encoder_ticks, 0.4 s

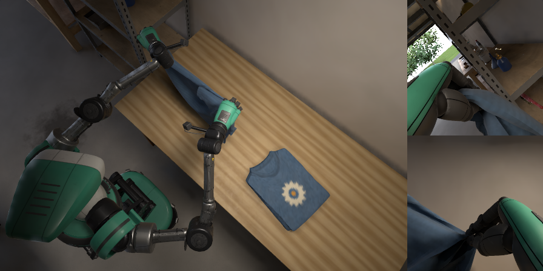R joints 106 49 -63 90 59 -51 31, 694 -186 1217, 61 18 -77, 74 21 64, 0, tips 14 41 125, 22 51 126, 4 51 126, -13 47 121, -27 49 109. L joints 127 -4 -110 19 49 -101 76, 695 257 1218, 15 48 -87, -25 -83 -50, 0, tips 17 -40 125, 22 -53 126, 4 -47 125, -12 -47 122, -28 -49 109. Torso joints 191. Base. Camera 329 -389 2077, 23 21 -95, 68 -73 0
3250,2611,1329,3077,2721,1473,2396,0,14,41,125,22,51,126,4,51,126,-13,47,121,-27,49,109,3492,2006,796,2261,2611,894,2910,0,17,-40,125,22,-53,126,4,-47,125,-12,-47,122,-28,-49,109,191,0,0,2048

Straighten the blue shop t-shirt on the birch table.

3257,2608,1322,3070,2718,1476,2397,0,22,86,95,18,23,111,5,36,117,-13,47,121,-28,49,109,3497,2014,797,2275,2610,899,2911,0,22,-86,96,18,-23,111,5,-36,118,-12,-47,122,-28,-49,109,190,0,0,2048
